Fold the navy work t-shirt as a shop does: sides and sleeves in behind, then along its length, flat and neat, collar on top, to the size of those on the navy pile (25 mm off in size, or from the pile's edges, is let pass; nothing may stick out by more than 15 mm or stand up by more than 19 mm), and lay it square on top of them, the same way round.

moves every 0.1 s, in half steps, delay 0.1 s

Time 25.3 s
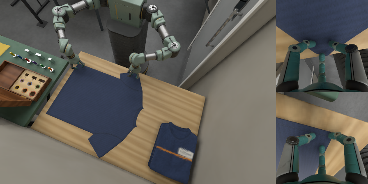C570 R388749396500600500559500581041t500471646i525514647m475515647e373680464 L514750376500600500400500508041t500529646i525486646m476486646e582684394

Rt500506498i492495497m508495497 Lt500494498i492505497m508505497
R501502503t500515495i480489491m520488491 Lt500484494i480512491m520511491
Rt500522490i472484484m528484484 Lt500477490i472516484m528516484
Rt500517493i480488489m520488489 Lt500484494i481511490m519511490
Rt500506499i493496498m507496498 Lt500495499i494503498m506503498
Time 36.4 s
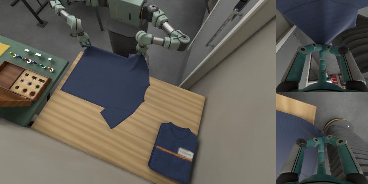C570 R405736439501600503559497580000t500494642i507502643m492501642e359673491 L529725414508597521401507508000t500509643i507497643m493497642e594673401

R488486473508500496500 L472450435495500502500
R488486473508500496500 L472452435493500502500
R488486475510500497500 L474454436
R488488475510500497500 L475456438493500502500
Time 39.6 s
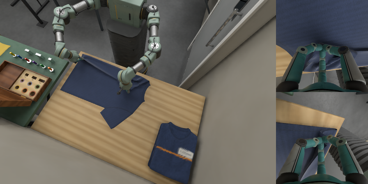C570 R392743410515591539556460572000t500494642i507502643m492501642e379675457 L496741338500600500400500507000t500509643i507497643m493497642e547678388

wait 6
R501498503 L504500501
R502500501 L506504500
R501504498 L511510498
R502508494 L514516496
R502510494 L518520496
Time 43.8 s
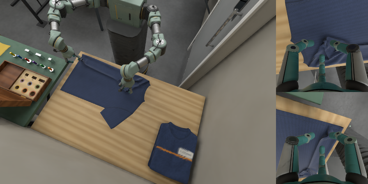C570 R388724398504600509559491580045t500469647i527515647m474516647e376663463 L499725335496599488400496508050t500533647i529483647m472483646e555668389

R495462485485500505500 L500462513
R499478491492500504500 L501476509
L501488504497500501500
hold
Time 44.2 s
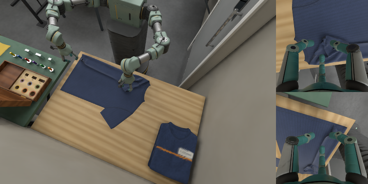C570 R387718394500600500559499580045t500469647i527515647m474516647e376661464 L499719336494599484400495508050t500533647i529483647m472483646e558666390

hold
hold
hold
B505500500
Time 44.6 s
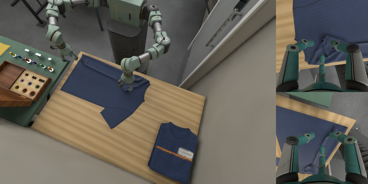C570 R387718394500600500559500580045t500469647i527515647m474516647e376661464 L499719336494598483400495508050t500533647i529483647m472483646e558666390

B514500500
B524500500
R498504495 B533500500
B541500500
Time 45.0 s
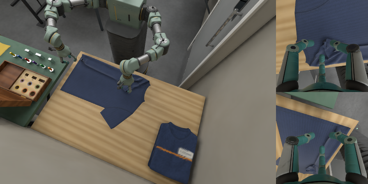C570 R384718387500600500559500580045t500469647i527515647m474516647e373661456 L496719328494598483400495508050t500533647i529483647m472483646e554666382

B546500501
B549500501
L502494505500500500500 B549500501
B547500500
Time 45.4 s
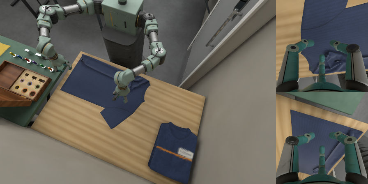C570 R376718367500600500559500581045t500469647i527515647m474516647e366661438 L489719310494598483400495508050t500533647i529483647m472483646e548666364

B543500500
B537500500
B529500500
B519500500
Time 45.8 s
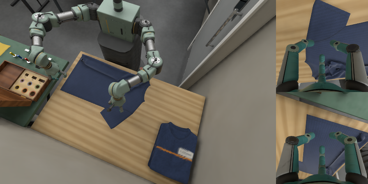C570 R370719353500600500559500581045t500469647i527515647m474516647e360661424 L483719295494598484400495508050t500533647i529483647m472483646e543666349

hold
hold
hold
hold
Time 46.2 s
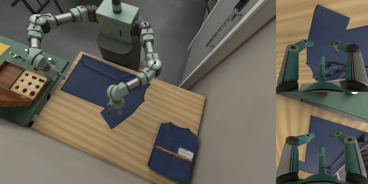C570 R370717352500600500559500581045t500469647i527515647m474516647e359661422 L483718294494598483400495508050t500533647i529483647m472483646e542666347

hold
L499502497
hold
hold
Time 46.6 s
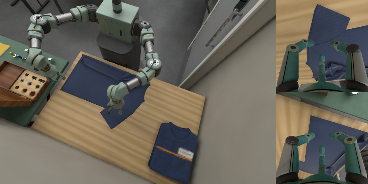C570 R370719351500600500559500581045t500469647i527515647m474516647e359661421 L482719293494598484400495508050t500533647i529483647m472483646e541666347

hold
hold
hold
hold
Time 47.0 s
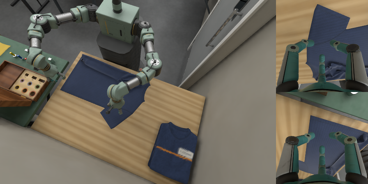C570 R370718351500600500559500581045t500469647i527515647m474516647e359661422 L483719294494598484400495508050t500533647i529483647m472483646e542666347

hold
R504496512500502500500t500499500i501501500m499500500 L505496515
R510496525500506500500t500497500i503502500m497501500 L509496529t500499500i499501500
R518498545500512500500 L518496553503500499500m501500500
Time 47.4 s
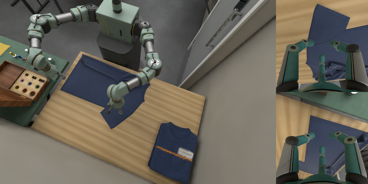C570 R370718353500600500560500580047t500468647i527516647m473516647e359661423 L483719295494598484400495508050t500533647i529483647m472483646e543666348

R526500564500518500500t500497500i503502500m497502500 L525498574505500498500m500500501
R533502581500524500500t500497500i503502500m497502500 L532500598507500498500t500496499i495503499m505503499
R537504593500528500500t500497500i503502500m497502500 L536502610507500498500t500498500i498501500m502501500
R539506596500530500500t500495500i504502500m496503500 L538504617507500498500t500495499i494503498m505503498
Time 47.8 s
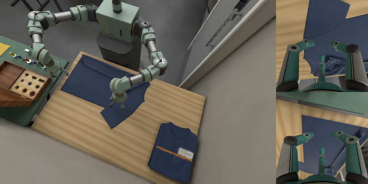C570 R375719364500600500569500572055t500464647i531518647m469518647e352662431 L488719309495599486400496508044t500530646i525486646m474485646e553665350

R537508593500530500500t500497500m497502500 L538508617508500496500t500499500i500500501m500500501
R537512589501532498500t500495500i504502500m495503500 L536510614510500497500t500497499i496502499m504502499
R536514585501532498500m497502500 L534512609510500497500t500501501i501499501m498499501
R533516581501532498500t500494500i505503500m495503500 L533514605510500497500t500497500i496502499m503502499
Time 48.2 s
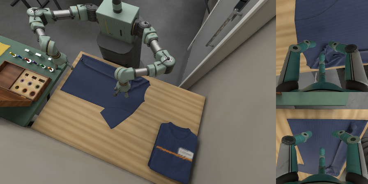C570 R382721379500600499581501558065t500459647i535520647m465521647e347664441 L494721328496599490400497508039t500528646i523487646m476486646e564666353

R532518579500530500500t500497500i503502500m497501500 L532516604510500497500t500501501i501500501m499500501
R529520576500530500500t500494500i506503500m495503500 L530518602510500497500t500497499i496503499m504503499
R528522571503530499500t500497500i503502500m497502500 L529518599510500497500t500501500i501500500m499500500
R528524567503532499500t500494500i506503500m494503500 L528522595508500496500t500496499i496502499m504502499
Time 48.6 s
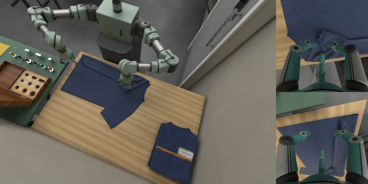C570 R387725393500600500591500541076t500453647i540523647m460523647e344668448 L500724347498600495400499507036t500527646i521488646m477487646e570669355

R526528564503532499500t500497500i503502500m497502500 L527522592508500496500t500501501i501499501m499499501
R525536562500530500500t500495500i505503500m495503500 L525528591507502498500t500497499i496502499m504502499
R524546559500530500500 L525534591507500498500t500500501i501499501m500500501
R520562552500528500500t500497500m497502500 L524552584t500497499i496502499m504502499
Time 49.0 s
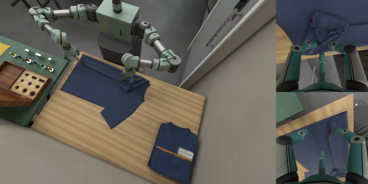C570 R391732403500600500597500524087t500449647i545526647m455526647e342673452 L504730362500600499400500508032t500525646i520488646m479488646e574672357

R516572539500524500500t500498500 L519568572t500501501i501499501m499499501
R510576525501516498500 L513580549t500500501i502499500
R504570514 L507580528t500501501
R502554507 L504564512m499500500
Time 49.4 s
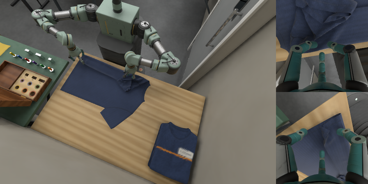C570 R393744407500600500599500515089t500447647i545526647m455526647e341681454 L506743370500600500400500507034t500525647i521488646m479487647e574680356

R501536504 L502546505
L501524503
R501506503
hold
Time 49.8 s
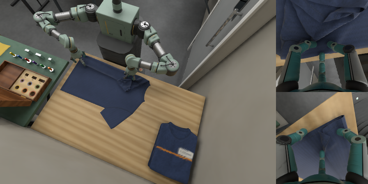C570 R393748407500600500599500515089t500447647i545526647m455527647e340683454 L506747370500600500400500507034t500525647i522487646m478488646e574684356

hold
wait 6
R501498498 L501498498t500501499i501499500m499499500
R498498495 L498498495t500504499i503498500m496498500
R495498490 L491498488t500505499i504498500m496497500
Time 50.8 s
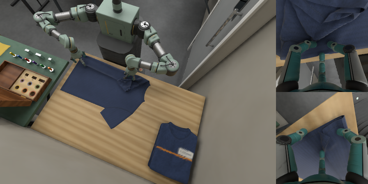C570 R393748407500600500599500515089t500447647i545526647m455527647e341684454 L506747370500600500400500507036t500526646i523487646m477487646e574684356

R493496485 L485498482t500504500m496498500
R490496480 L481498474t500507500i507496500m493496500
R487496476 L479498469t500505500i505497500m496497500
R486498474e504492489 L480498467t500510500i509495500m491495500e486500491
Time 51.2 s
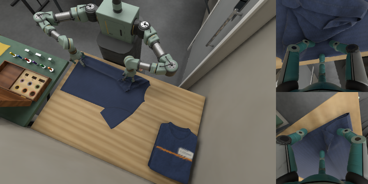C570 R391748403500600500599499515089t500447647i545526647m455527647e341683453 L503747365500600500400500507052t500534646i529483646m471483646e572683355

R484498473 L478498467t500504500i504498500m496498500
R486498474 L477498469t500511500i510495500m490495500
R486498474 L477498469t500504500i504498500m496498500
R486498474 L477498469t500511500i510494500m490494500
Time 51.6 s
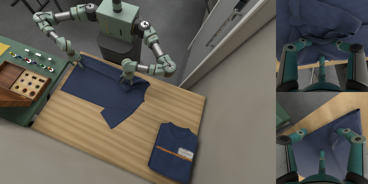C570 R388748399500600500599499515089t500447647i545526647m455527647e341682451 L499748360500600500400500507069t500543646i536479646m463479646e569683353

R486496474 L478496467t500503500i504498500m497498500
R488496475 L479496469t500511500i510494500m491494500
R488496479 L482496473t500503500i504498500m497498500
R493498485 L488498481t500509500i509495500m492495500
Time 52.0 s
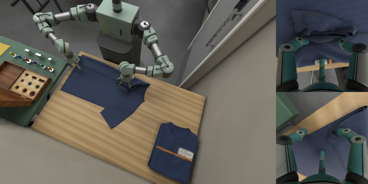C570 R386748395500600500599499515089t500447647i545526647m455527647e342682449 L495747355500600500400500507085t500551646i543475646m456475647e565683352

R495498490 L491498488i508496500m494497500
L496498494i508495500
Li506497500
Li505498500
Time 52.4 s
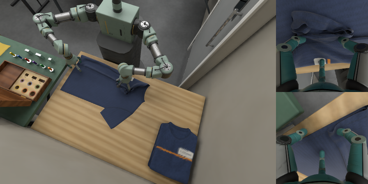C570 R385748393500600500599500515089t500447647i545526647m455527647e342682448 L494747353500600500400500507098t500556646i550471647m451472647e564683351

hold
hold
Li501499500
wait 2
R498498499 L503498503i500500499
R497498497 L504498506i499500500
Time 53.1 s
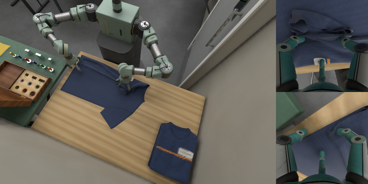C570 R385748393500600500599500515089t500447647i545526647m455527647e342682448 L494747353500600500400500507099t500557646i551470647m451472647e564683352

R493498489 L507498511i499501500
R491498484 L511498517
R486496478 L514498522
R485496476 L517498525i499500500
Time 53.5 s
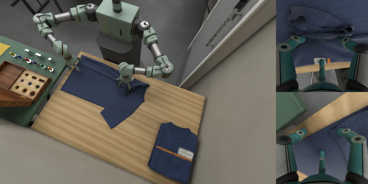C570 R383748391500600500599499515089t500447647i545526647m455527647e342682447 L496747355500600500400500507098t500557646i550471647m451472647e566683352

R485496476 L518498527
R486498478 L520498528
R489496482 L520498528
R491492484 L518498527
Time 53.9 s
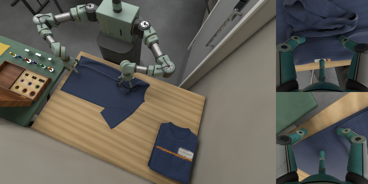C570 R381748386500600500599499515089t500447647i546526647m455527647e343682446 L499747360500600500400500507098t500557646i549471647m451472647e568683353

R495484485 L518498527
R496476488 L518498527
R497470490 L518498527
R498468493 L515498524
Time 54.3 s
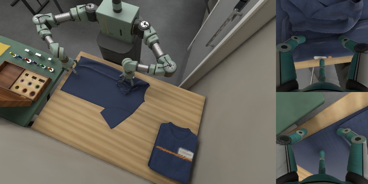C570 R380745384500600500599500515089t500447647i546526647m455527647e343680444 L501747364500600500400500507098t500557646i549471647m451472647e571683354

R499472496 L512498519
R501478498 L508498513
hold
R500492500
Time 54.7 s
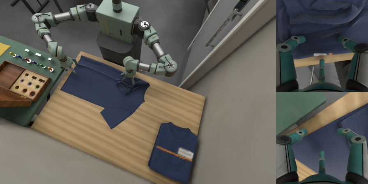C570 R380741383500600500599500515089t500447647i546526647m455527647e344678444 L503747366500600500400500507098t500557646i549471647m451472647e572684355

hold
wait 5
R509494499500498500500 L501492503
R518488496498496499500 L502486501i499501500m501500500
R537476490499490497500t500506499i493496499m507495499 L502472501t500496500i494504500m506503500
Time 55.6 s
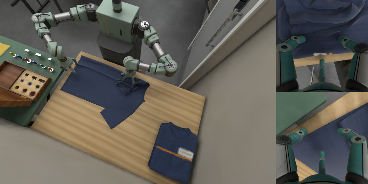C570 R381741383500600500599500516089t500447647i546526647m455527647e344678443 L503747366500600500400500507098t500557646i549471647m451472647e572683355

R554466485497484497500t500503500i497498500m503498500 L503462499501500503500t500498500i498502500m502501500
R573458479498480495500t500501500i499499500m502499500 L503452499t500493500i492505500m508505500
R583456476496476494500t500510499i489494499m511494499 L501448496503500503500t500499500i500500501m499500500
R590460472496476492500t500503500i497498500m503498500 L502448494t500498500i495503500m505503500
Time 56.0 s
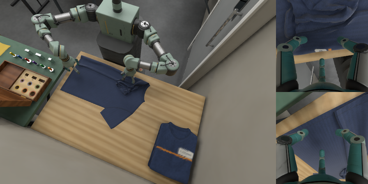C570 R393734379503600498596497527073t500454646i538522646m462522646e347675437 L503739366498600501400498507087t500552646i544475647m456475647e573680356

R594468473494474492500t500506499i493496499m507496499 L501452492501500504500t500498500i499500500m501500500
R597476472494474492500t500514498i483490496m517490496e539490437 L502460488502500507500t500496500i494503499m506503499
R598482473494474492500t500503500i496498500m504498500 L501466484502500507500i497501500m503501500
R599484471493474491500t500512498i486492497m514492497 L502472475504500508500i497502500m502502500
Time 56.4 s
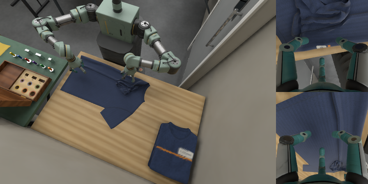C570 R409730374508600496591494542051t500463646i528516645m472516645e353673426 L503733363495600502400495507078t500549646i540477646m460477646e576677357

R599486471493474491500t500499501i504502502m495503502 L500474464503500510500t500490499i489507498m511507498
R599488471492474493500 L499476453503500510500t500497500i497502500m503502500
R601490472492472493500t500500502i504502502m496502502 L499478447503500510500t500495500i496503500m504502500
R603490472492472493500t500502500i496498500m504498500 L500482445503500510500t500496501i499500501m501500501
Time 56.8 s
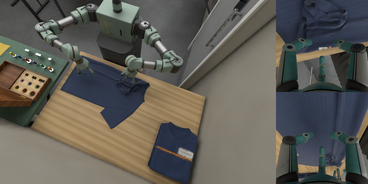C570 R424729369512599494584493554054t500464646i530517646m470517646e361673416 L503729356490599504401490507067t500544646i535480646m465480646e579676359

R603492472493472491500t500502500i498499500m502499500 L498484444503500510500i496502501m504502501
R601492472493474491500t500504499i495497499m504497499 L498488446503500510500t500495500i496502500
R601492472493474491500t500512497i487492495m513492495 L495492447503500510500t500495500i496503500m504502500
R601494472493474491500t500504501i497499501m503498501 L494498449503500510500t500495500i495503500m505503500
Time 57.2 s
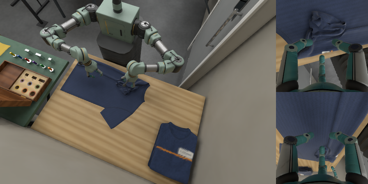C570 R441728363518598492574492567041t500470645i524514645m475514645e372674406 L503728347485599506401484507058t500538647i531482647m468482647e579676360

R601498472492474493500t500502501i499499501m502499501 L494502451503500510500t500492500m505503500
R599502471492478493500i503502502 L491506452503500510500t500495500i496502500
R597506472493482495500t500507498i492495497m507496497 L490508454501500509500t500495500i495503500m505503500
R589512476494486498500t500503500i499500500m501500500 L489512458501500509500t500495500m505503500
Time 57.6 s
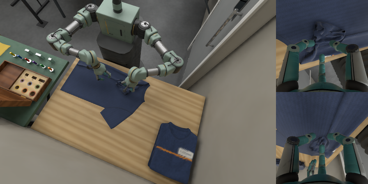C570 R458728358523597491564492576035t500473646i521512646m478512646e384676397 L501729338479598508402479507045t500531647i526485647m473485647e579678359

R579516479494488498500t500505498i494497498m506497498 L490512463502500507500t500495500i495503500m505503500
R560514485496492499500t500510496i487493494m513493494 L493510472t500495500i496502500m504502500
R539510490496494499500t500501500i499500500m501500500 L494506481501500503500t500494498i491505497m508505497
R520504496t500506499i494496498m506496498 Lt500487495i483510492m517510492
